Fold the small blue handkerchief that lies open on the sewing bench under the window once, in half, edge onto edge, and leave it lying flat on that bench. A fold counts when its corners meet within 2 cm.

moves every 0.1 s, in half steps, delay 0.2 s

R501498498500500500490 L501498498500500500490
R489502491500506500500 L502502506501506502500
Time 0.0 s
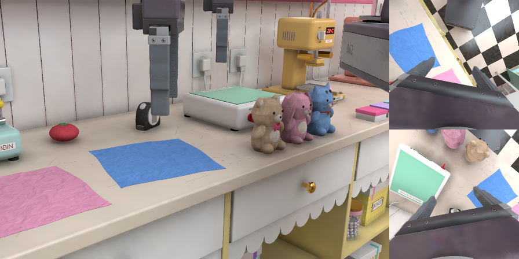C516 R515530511500600500495500400110e553423477 L488535409500600500494500400110e534434381

R472506481501514502472 L501506518502514501472
R450514470502524501500 L501512533503524503500
R431520461503532503483 L500514546504532505483
R421526453501536504500 L502518553504536505500
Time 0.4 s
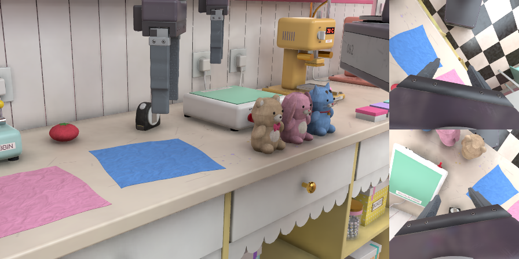C516 R509532507500600501485501401082e549425476 L487537413499600501485501401082e534435383

R418528452501538504482 L501520556504538507482
R421532453501538504500 L502524553504538507500
R423534455502538506485 L502526553505536505485
R426538456502536506500 L502530551505536505500
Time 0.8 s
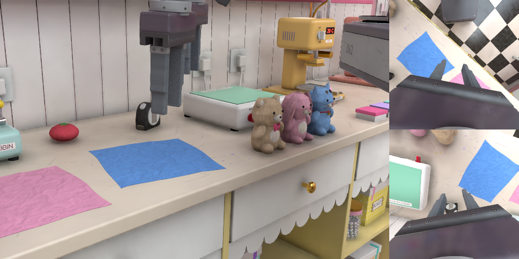C516 R491538498499600502459502409047e538433472 L487542425495600504458501409047e534440389

R428542457502536506500 L502534547506538507500
R434548462502538506500 L502538545504538507500
R441552466502538506500 L500542539504536505500
R449556472501538504500 L501548535505536505500
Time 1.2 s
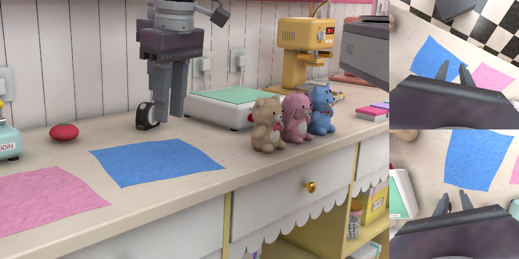C516 R476548489497600504435501424032e528444468 L487549436493599508435502424032e533447395

R458560476503536503500 L502554529506536507500
R471556483504532505500 L501552520504534507500
R485548490502528506500 L501546512504528505500
R493536496501520504500 L502534506503520503500
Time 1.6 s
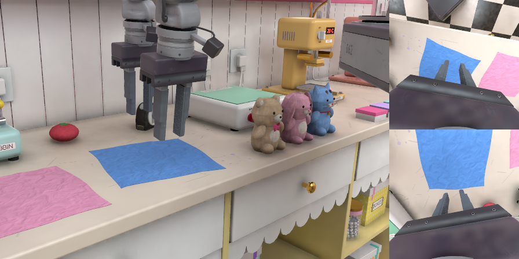C516 R467560485497600507418501443032e521458465 L487560442492599513417501444032e532456399

R498526499501514502500 L501524502502512501500
R502514499501508502500 L502514499502508501500
hold
R501498498
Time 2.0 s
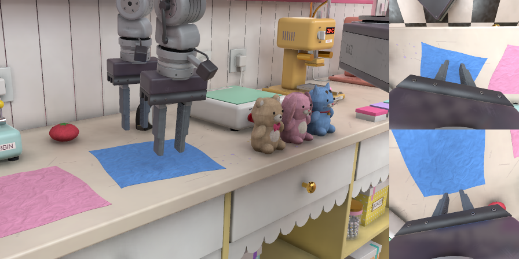C516 R465567484496600508412500453032e520463465 L487567444492599515412500453032e531461399

R501498498
hold
hold
hold
R503496497
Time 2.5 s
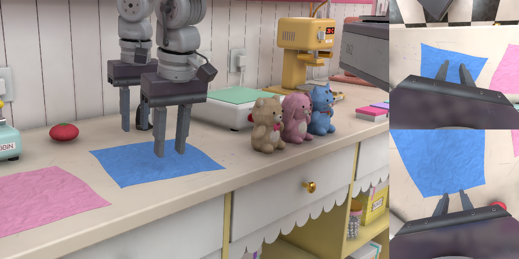C516 R465567484496600508412500453032e520463465 L487567444492598515411500454032e531461399

L503496497
R503496497
hold
hold
R499526498 L501526496
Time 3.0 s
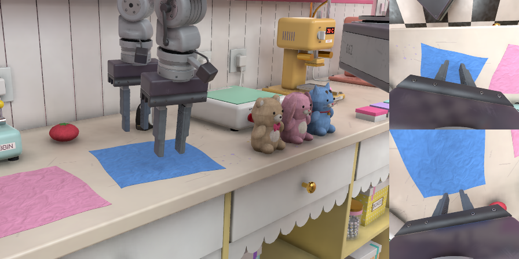C516 R466567484496600508412500453032e520463465 L487566443492598515411500454032e531460399

R499550498 L498552494
R499550498 L499552496
R500534500 L499534498
L503514497
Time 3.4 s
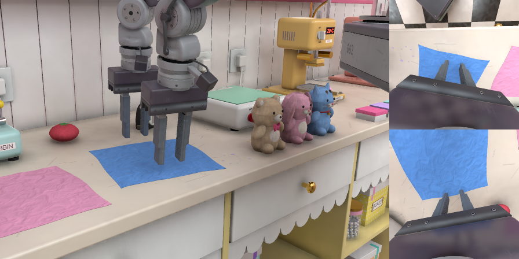C516 R465574484496600508412500453032e519470465 L487573443492599515411500454032e529467400

R503502497 L503504497
hold
hold
R502504499500500500490 L501506498500500500490
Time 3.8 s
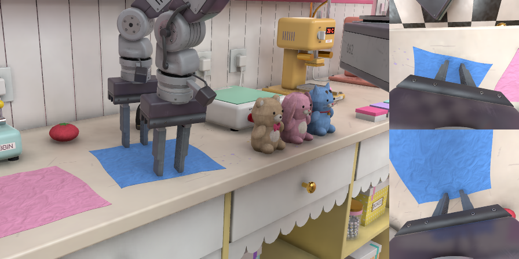C516 R465576484496600508412500453032e519472465 L487576443492598516411500454032e529468400

R502504499500500500490 L501506498500500500490
R501504498500500500490 L501506498500500500490
R501502498500500500490 L501504498500500500490
R501502498500500500490 L503502497500500500490
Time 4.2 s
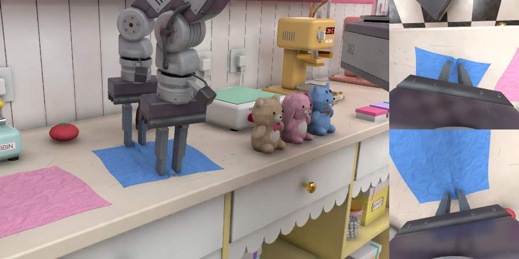C516 R465576484496600508412500453022e519472465 L487576443492598516411500454022e529469400

R502500499500500500494 L503502497500500500491
R502500499500500500494 L503500497500500500494
R502496499500500500494 L501496498
R501478498500500500495 L501478498
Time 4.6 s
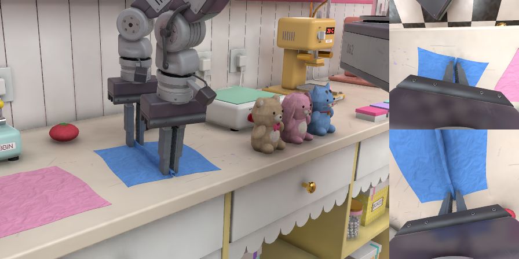C516 R465576484496600508412500453011e519472465 L487576443492598516411500454007e529468400

R501454498 L501456498
R498426494 L499428496
R496410493 L494412493
R489408489 L487408489
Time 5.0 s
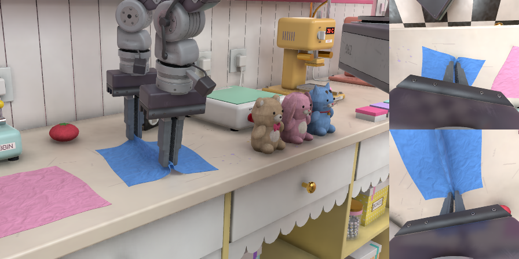C516 R464568484496600507412500453007e520465465 L486568443492598516411500454007e530461399

R482416486 L482416486
R475438486 L477438485
R475460486 L475462484
R487482489 L485482490
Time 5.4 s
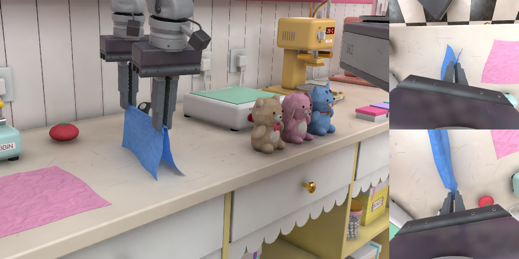C516 R461551482496600508412500453007e521458463 L482551441492598516411500454007e531452395

R496494495 L496494495
hold
hold
hold
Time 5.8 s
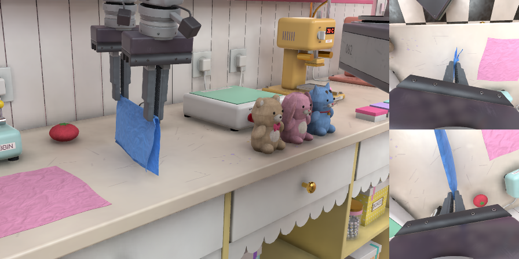C516 R458549481496600507412500453007e520459462 L480549440492598516411500454007e530451394

L501498498
hold
hold
hold
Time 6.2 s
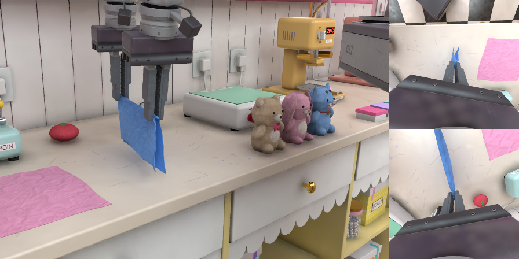C516 R458549481496600507412500453007e520459462 L480549440492598516411500454007e530451394

hold
hold
hold
R523508508 L523508510
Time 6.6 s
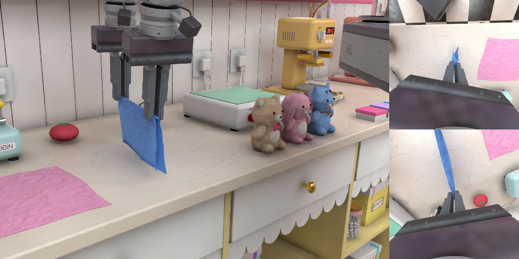C516 R459549481496600507412500453007e520459462 L480549440492598515411500454007e530451394

R547520520 L548520522
R565534532 L564536530
R572546534 L572548534
R574558536 L573560534
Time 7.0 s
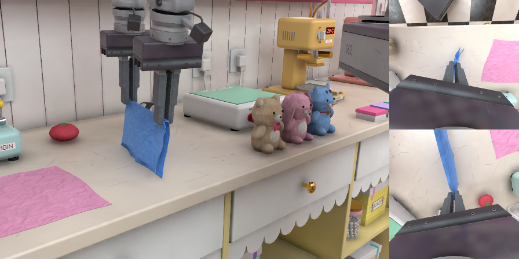C516 R466553485496600507412500453007e523453465 L488553444492598515411500454007e533451397

R572564534 L572564534
R567564532 L565566532
R559560527 L559562527
R545546521 L545546521
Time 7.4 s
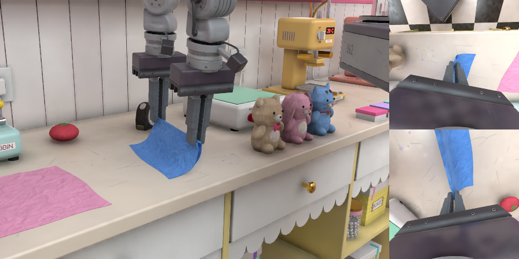C516 R481567492496600507412500453007e525453471 L502567452492598515412500453007e539456405

R530530512 L530530512
R516514504 L516514504
hold
hold
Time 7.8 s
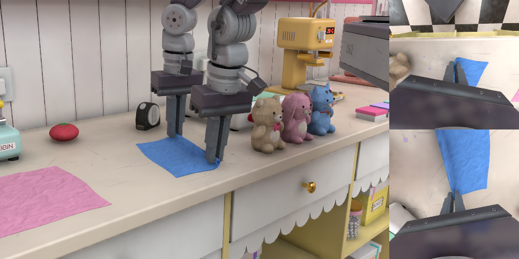C516 R488575496496600507412500453007e526456475 L509574455492598515411500454007e541461409

hold
hold
R502498499500500500525 L501498498500500500525
hold
hold
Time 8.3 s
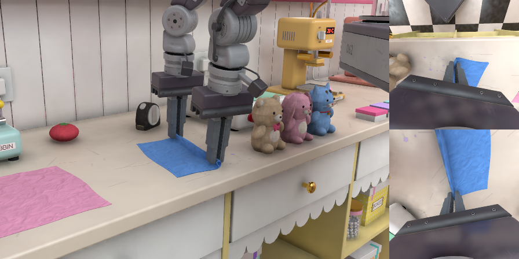C516 R488575496496600507412500453007e526456475 L509574455492598515411500454007e541461409

hold
hold
L502498499
R504488499500500500514 L504490499500500500514
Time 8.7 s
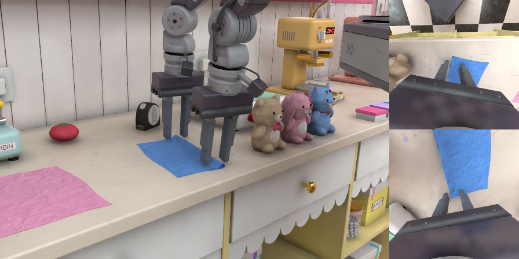C516 R488575496496600507412500453032e526456475 L509574455492598515411500454032e541461409

R508474500 L508476500
R515454496501500502516 L513454494500500500516
R524432489 L518432483
R532416481502500499514 L523416469500500500514
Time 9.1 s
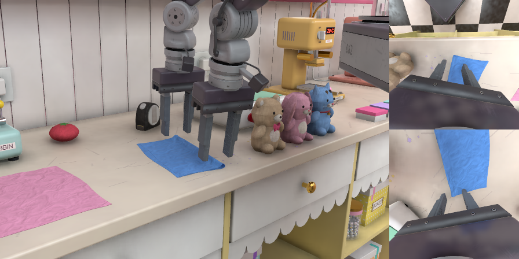C516 R489570496496600507412499453062e528451474 L510570455492598515411500454062e542456408

R540410472 L526410458
R542420470499500498504 L527420453500500500504
R538438473 L524438458
R528462482 L517462471
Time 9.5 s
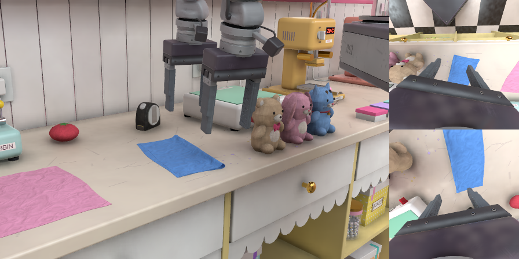C516 R497551491495600508412500453080e536434469 L516551446491598516411500454080e547439401

R514484492
hold
L501500498
hold
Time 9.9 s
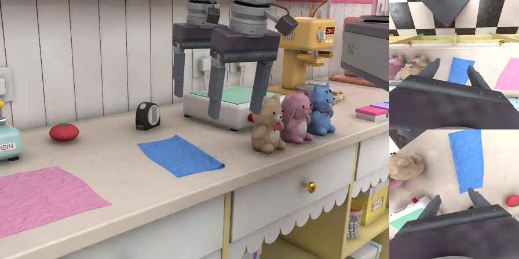C516 R500548489496600508412500453080e539430468 L517547444492598516411500454080e549434398

hold
hold
hold
hold
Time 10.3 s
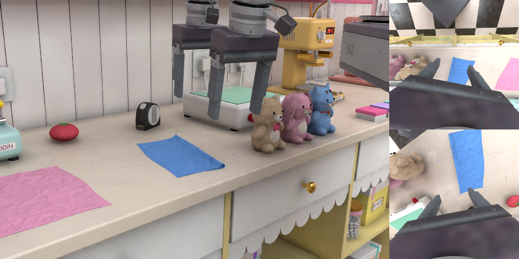C516 R500548489496600508412500453080e539430468 L517547444492598516411500454080e549434398

hold
hold
hold
hold
hold
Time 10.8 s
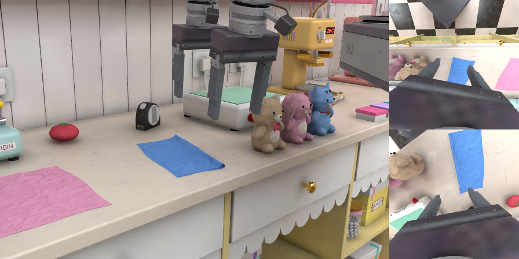C516 R500548489496600508412500453080e539430468 L517547444492598515411500454080e549434398

hold
hold
R501498498
hold
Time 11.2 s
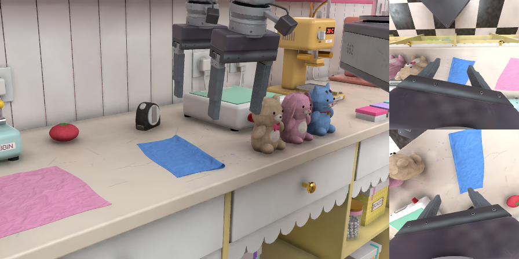C516 R500548489496600508412500453080e539430468 L517547444492598516411500454080e549434398

hold
hold
hold
hold
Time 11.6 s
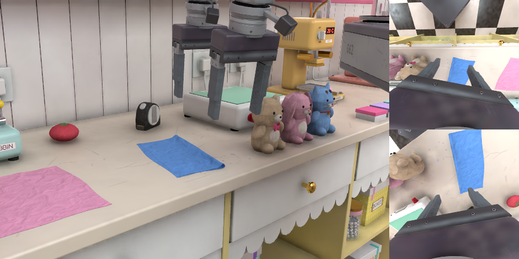C516 R500548489496600508412500453080e539430468 L517547444492598515411500454080e549434398

done
